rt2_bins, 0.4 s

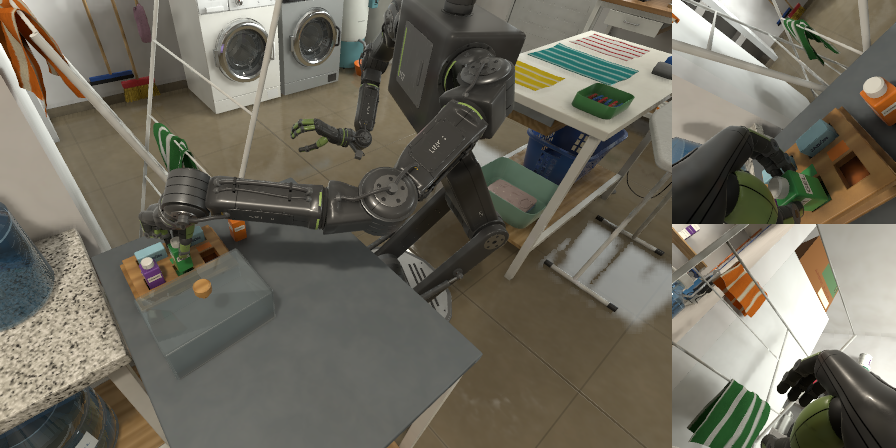R 336 -259 819, 91 -1 -42, 42 -1 91, 45, tips 15 17 125, 21 77 125, 4 77 125, -12 77 122, -28 79 110. L 644 283 940, 16 8 -98, -47 88 0, 24, tips 16 -26 124, 24 -66 125, 7 -66 125, -10 -43 56, -22 -42 51. Base. Camera 471 817 1495, -19 -69 -70, -98 20 6

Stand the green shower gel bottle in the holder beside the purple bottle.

0 128 128 128 128 128 128 136 128 128 128 128 128 128 128 128 128 128 128 128 128 128 128 129 128 122 128 128 128 228 128 128 128 128 128 128 128 128 128 128 128 128 128 128 128 128 128 128
